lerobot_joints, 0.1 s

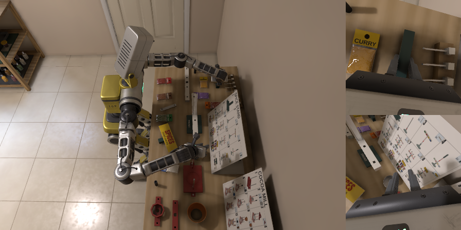R joints 91 93 -79 109 -62 57 -59, 445 -353 217, 55 52 -66, 83 -44 34, 26. L joints 81 11 -94 36 62 -92 -66, 613 258 17, 3 50 -87, 100 -6 0, 25. Torso joints 282. Base. Camera 310 -916 1402, -2 54 -84, 100 -2 -4
{"right_j1.pos": 90.6, "right_j2.pos": 93.0, "right_j3.pos": -79.3, "right_j4.pos": 109.0, "right_j5.pos": -62.5, "right_j6.pos": 57.4, "right_j7.pos": -58.9, "right_grip.pos": 24, "left_j1.pos": 81.3, "left_j2.pos": 11.0, "left_j3.pos": -94.2, "left_j4.pos": 36.3, "left_j5.pos": 62.1, "left_j6.pos": -91.7, "left_j7.pos": -65.8, "left_grip.pos": 23, "t1.pos": 282.1, "forward.pos": 0.0, "left.pos": 0.0, "turn_left.pos": 0.0}

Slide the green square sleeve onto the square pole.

{"right_j1.pos": 90.6, "right_j2.pos": 93.1, "right_j3.pos": -79.3, "right_j4.pos": 109.0, "right_j5.pos": -62.5, "right_j6.pos": 57.4, "right_j7.pos": -58.9, "right_grip.pos": 24, "left_j1.pos": 82.7, "left_j2.pos": 11.9, "left_j3.pos": -93.6, "left_j4.pos": 38.2, "left_j5.pos": 62.2, "left_j6.pos": -93.5, "left_j7.pos": -65.7, "left_grip.pos": 14, "t1.pos": 282.2, "forward.pos": 0.0, "left.pos": 0.0, "turn_left.pos": 0.0}
